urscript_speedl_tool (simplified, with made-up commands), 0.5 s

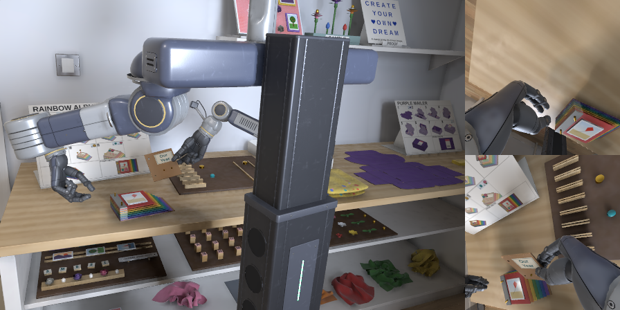R -174 431 1262, -63 43 -64, -12 77 63, 0, tips 15 41 124, 24 54 125, 8 54 125, -10 43 56, -22 42 51. L -408 485 1068, 89 45 -6, 45 -86 25, 10, tips 15 -34 125, 23 -59 125, 6 -59 125, -10 -40 66, -22 -40 59. Base. Camera 556, 2 30 95, 100 -6 0

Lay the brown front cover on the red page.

right: speedl(in_tool([-0.004, -0.102, 0.225, 0.38, -0.23, 0.93]), a=5)
right: rq_move(255)
right: set_thumb([0.000, 0.000, 0.000])
right: set_index([0.000, 0.000, 0.000])
right: set_middle([0.000, 0.000, 0.000])
right: set_ring([0.000, 0.000, 0.000])
right: set_little([0.000, 0.000, 0.000])
left: speedl(in_tool([-0.001, 0.000, 0.000, 0.00, 0.00, 0.00]), a=5)
left: rq_move(228)
left: set_thumb([0.000, 0.000, 0.000])
left: set_index([0.000, 0.000, 0.000])
left: set_middle([0.000, 0.000, 0.000])
left: set_ring([0.000, 0.000, 0.000])
left: set_little([0.000, 0.000, 0.000])
set_base([0.000, 0.000, 0.000])
